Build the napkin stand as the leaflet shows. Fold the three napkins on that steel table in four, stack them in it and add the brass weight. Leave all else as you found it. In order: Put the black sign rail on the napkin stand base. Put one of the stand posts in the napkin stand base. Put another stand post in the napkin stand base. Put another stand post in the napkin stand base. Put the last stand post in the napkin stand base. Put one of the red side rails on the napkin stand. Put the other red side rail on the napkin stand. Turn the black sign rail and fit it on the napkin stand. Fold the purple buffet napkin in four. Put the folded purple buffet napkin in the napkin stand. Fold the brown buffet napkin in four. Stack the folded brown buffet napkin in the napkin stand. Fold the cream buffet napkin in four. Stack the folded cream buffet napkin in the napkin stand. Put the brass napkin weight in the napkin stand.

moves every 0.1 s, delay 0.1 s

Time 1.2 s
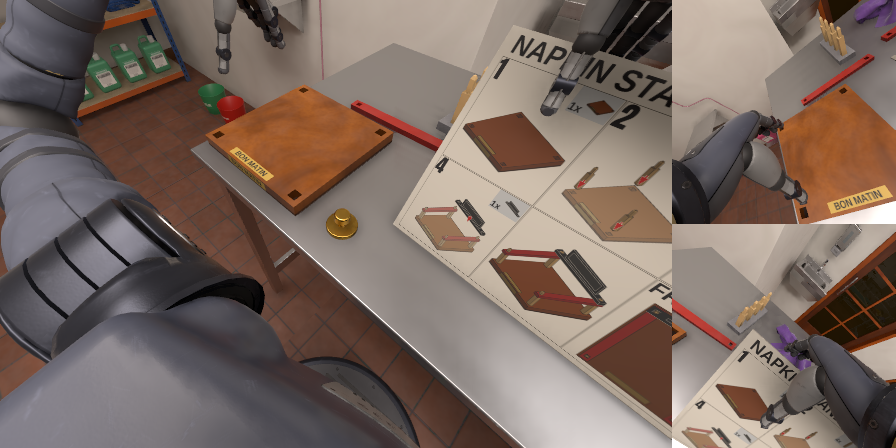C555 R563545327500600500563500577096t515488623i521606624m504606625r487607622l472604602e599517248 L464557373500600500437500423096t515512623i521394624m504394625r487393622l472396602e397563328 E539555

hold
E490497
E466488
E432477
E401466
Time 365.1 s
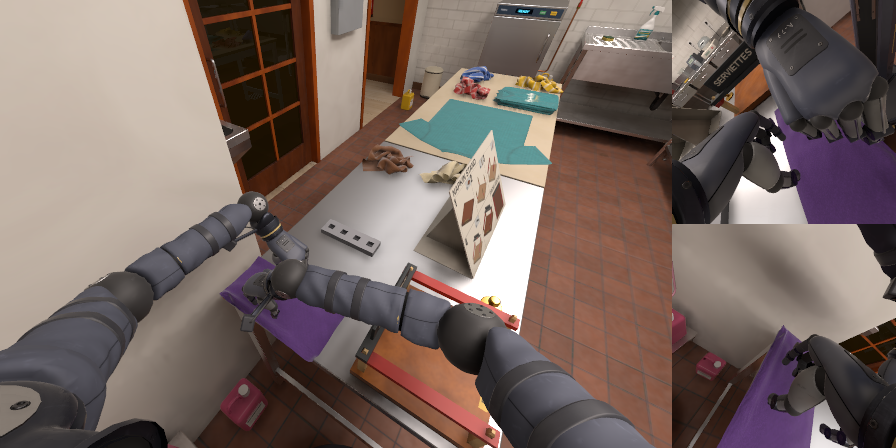C545 R454663336500600501417500555033t515514625i515579625m506544574r490540566l478539559e547603292 L469662358500600500416500555033t515486624i515420625m506456574r490459566l479461560e410606309 E514545

R500505500 L501504500
R500510500 L500510501
R500515501 L500515501
R500518502 L500518501
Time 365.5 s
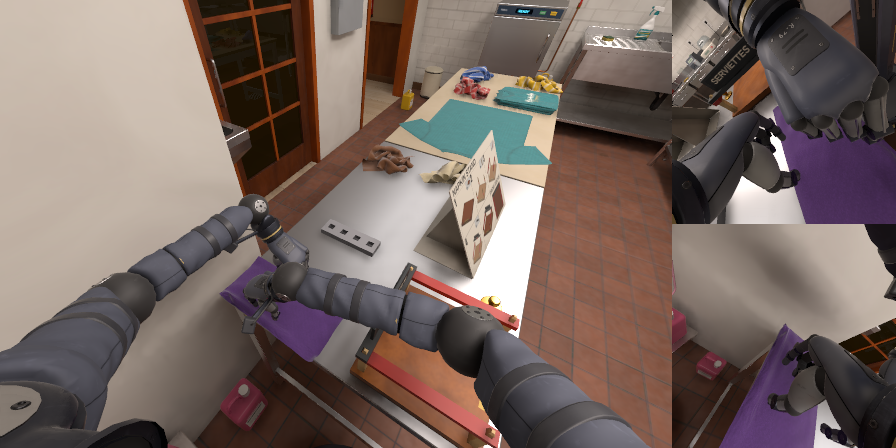C545 R454666336500600500417500555033t515514625i515579625m506544574r490540566l478539559e546604291 L469665358500600500416500555033t515486624i515420625m506456574r490459566l479461560e411607309 E514545

R500518501 L500519501
R499516500 L500517500
R500512500 L500512500
R500507500 L500507500
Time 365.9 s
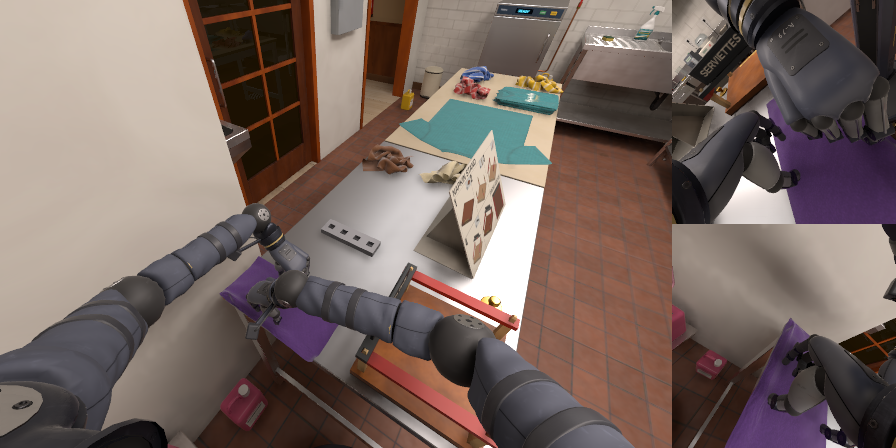C545 R453673336500600500417500555033t515514625i515579625m506544574r490540566l478539559e544607289 L469673359500600499416500555033t515486624i515420625m506456574r490459566l479461560e414609309 E514545

R500505500 L500505500
R500505500 L501505500
R501504500 L500504500
R500502500 L500502500
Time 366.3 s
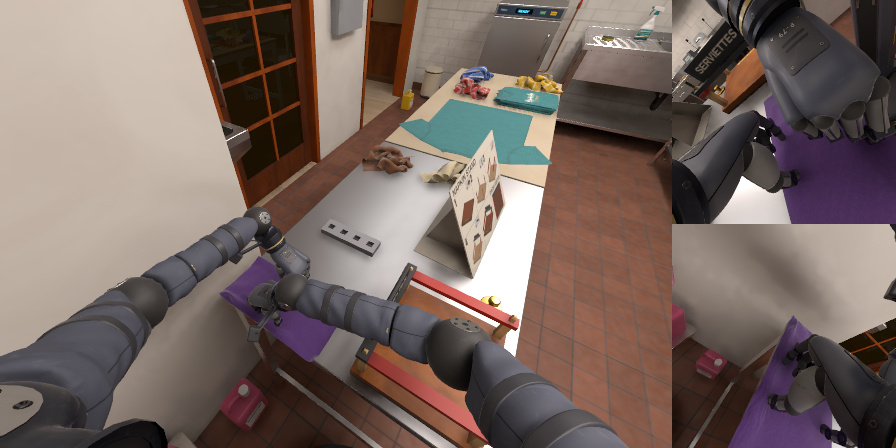C545 R453676337500600500417500555033t515514625i515579625m506544574r490540566l478539559e543608288 L469675359500600500416500555033t515486624i515420625m506456574r490459566l479461560e415610309 E514545

L500501500
hold
hold
Rt500506500i499495500 Lt500494500i500505500
hold
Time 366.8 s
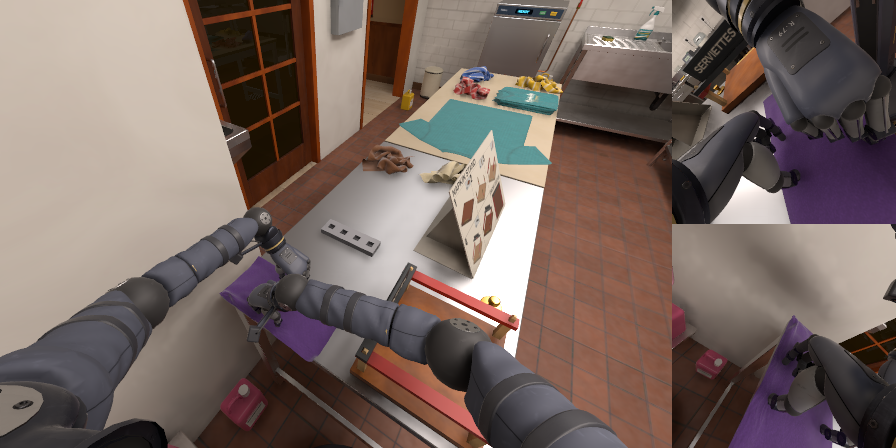C545 R453676337501600500417500555033t515514625i515579625m506544574r490540566l478539559e542608288 L469676359500600500416500555033t515486624i515420625m506456574r490459566l479461560e415610309 E514545

Ri500495500 Li500505500
Rt500505500i500494500 Lt500496500i500505500
Rt500505500i500494500 Lt500496500i500505500
Rt500505500i500494500 Lt500496500i500505500
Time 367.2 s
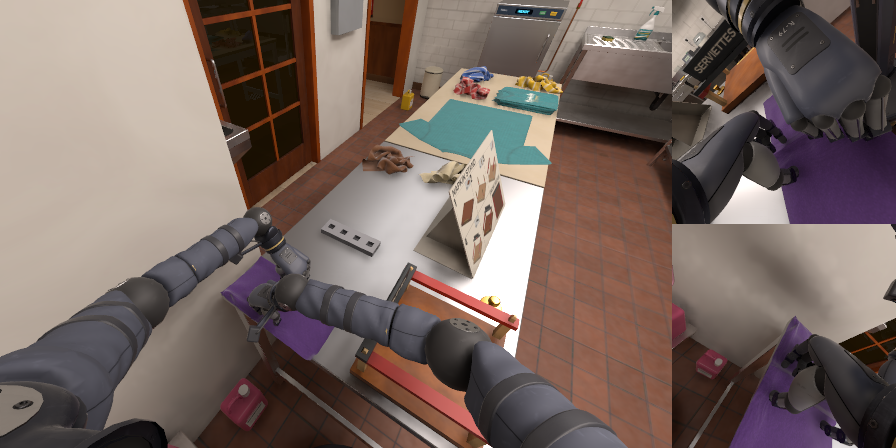C545 R453676337501600500417500555024t515519625i515572626m506544574r490540566l478539559e542608288 L469676359500600500416500555024t515481624i515427626m506456574r490459566l479461560e415610309 E514545

Rt500505500i500494500 Lt500496500i500505500
Rt500506500i500494500 Lt500496500i500505500
Rt500506500i500494500 Lt500496500i500505500
R501502500t501506500i501494500 Lt500496500i500506500
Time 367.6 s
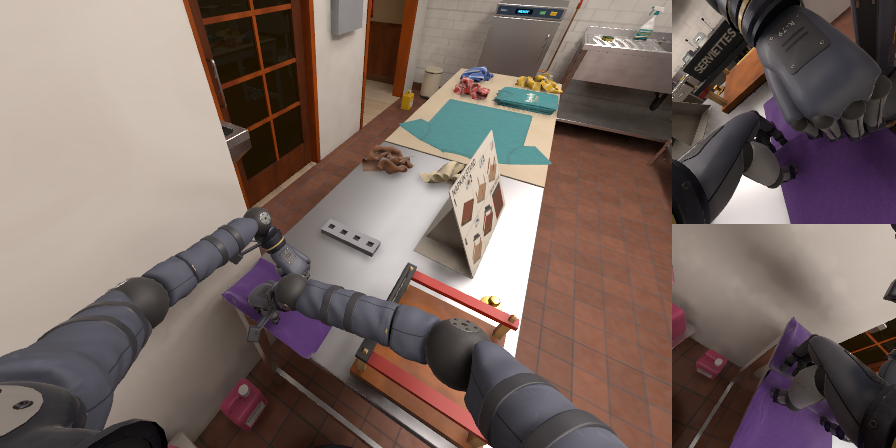C545 R453676337501600500417500555015t514524625i515565626m507544574r490540566l478539559e542608288 L469675359500600500416500555017t515476624i515432626m506456574r490459566l479461560e415610309 E514545

Rt501506500i501494500 Lt500495500i500506500
Rt501506500i501494500 Lt500495500i500506500
Rt500506500i500494500 Lt500495500i500506500
Rt500507500i500493500 Lt500495500i501506500
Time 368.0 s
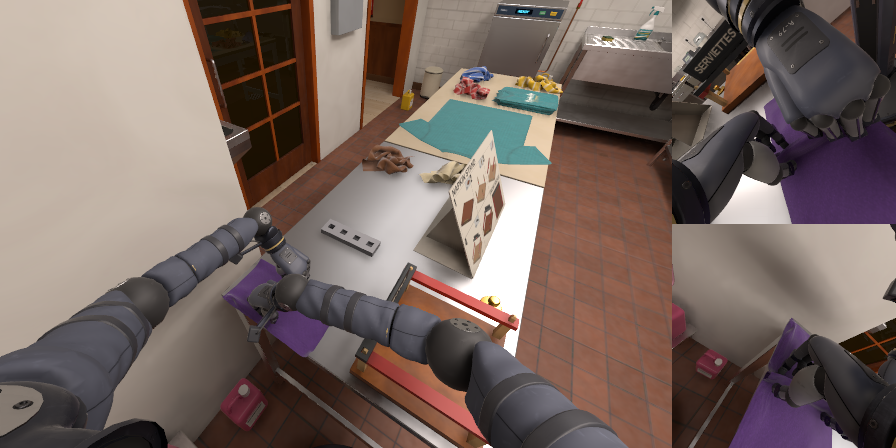C545 R453676337501600500416500555005t515531625i516558626m507544574r490540566l478539559e543608288 L469675359500600500416500555008t515471624i515439626m506456574r490459566l479461560e415610309 E514545

Rt500507499i501493499 Lt500495500i501506500
R500502501t500507499i501493498 Lt500495500i501506500
Rt500507499i501493498 Lt500495500i501506499
Rt501502500i501495499 Lt500495500i501507499
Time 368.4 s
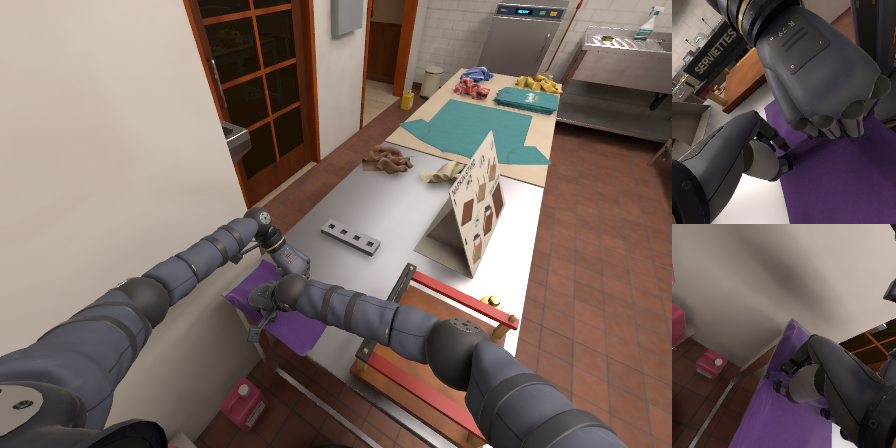C545 R453676337500600500416500555000t514535625i516552626m506544574r490540566l478539559e543608288 L469675359500600500416500555000t515466625i516446626m506456574r490459566l479461560e415610309 E514545

Rt501501499i501497499 Lt500494500i501506498
Rt501508498i501495498 Lt500494499
Rt501514496i501491497m500500497r500500497l501500498 Lt500495499i500503499
Rt502518495i502489496 Lt500488497i501509497m500500499r500500499l500500499
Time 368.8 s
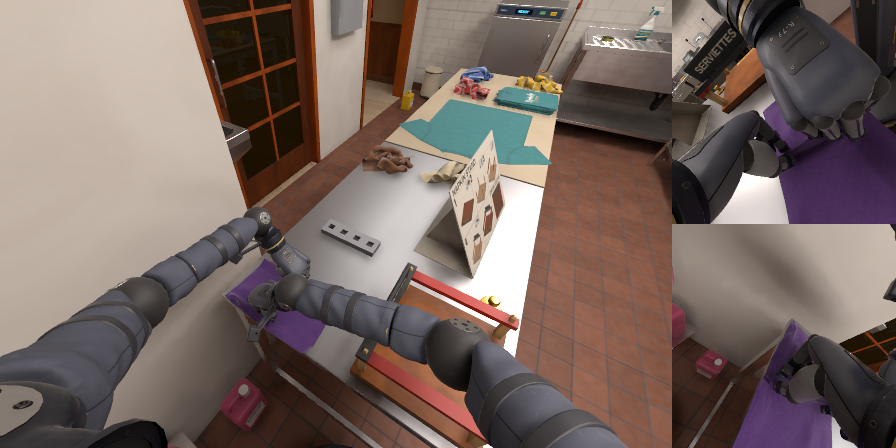C545 R453676337500600501416500555000t514535625i517549625m506544574r490540566l478539559e543608288 L469675359500600500416500555000t515465626i517450625m506456574r490459566l479461560e415610309 E514545

Rm500500497r500500497l501500497 Lt501484495i502513495m500500497r500500497l501500497
Rm500500497r500500497 Lt501483495i502514495
Rm500500497l501500498 Lm500500497r500500497l501499497
Rm500500497r500500497l500500498 Lm500500497r500500497l501500497
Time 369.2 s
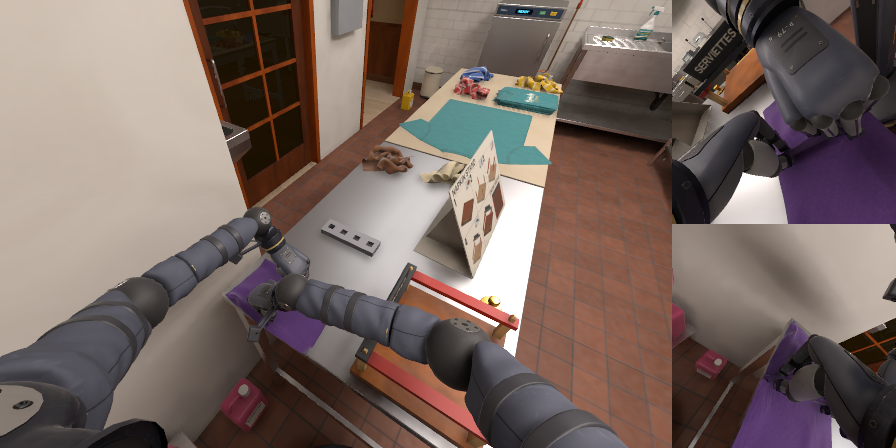C545 R453675337500600501417500555000t515536625i519550625m507544570r490540562l479539556e543608288 L468675359500600500416500555000t515464625i517449625m506456571r490459563l479461557e415610309 E514545

Rm500500497l500500498 Lm500500497l500500498
R500502500499500500500m500500497r500501497l500500498 Lm500500497r500500497l500500498
Rm500500497r500501497l500501498 Lm500500497l500500498
Rm500500497l500501498 Lm500500497r500499497l500499498
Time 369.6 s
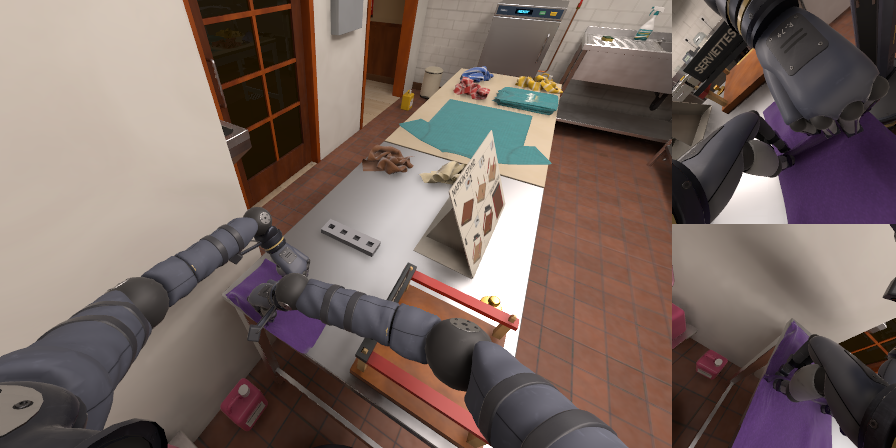C545 R453675337500600500417500555000t515536625i519550625m507544566r490540559l479540554e542608288 L468675359500600500416500555000t515464625i517450625m506456568r490460560l479460554e415610309 E514545

Rm500501498r500501498l500501498 Lm500500497l500499498
Rm500501498 Lm500500497l500499498
Rr500501499l500501499 Lm500499498r499499498
Rr500502499 Ll500499499
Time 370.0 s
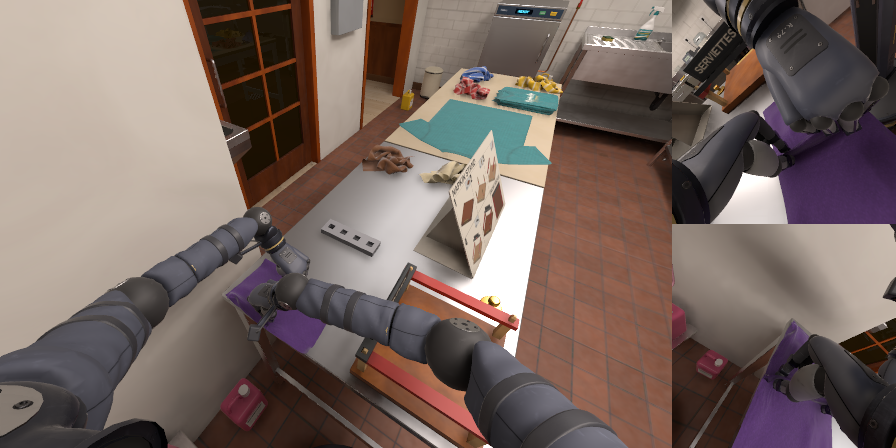C545 R453675337500600500417500555000t515536625i519550625m507545563r490541556l478541551e542608288 L468675359500600500416500555000t515464625i517450625m506456563r490459557l478459552e415610309 E514545

Lm500499499r500499499
Lr500499499
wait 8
R500499499 L500499500
R500496499 L500495500
R500491500 L500490500
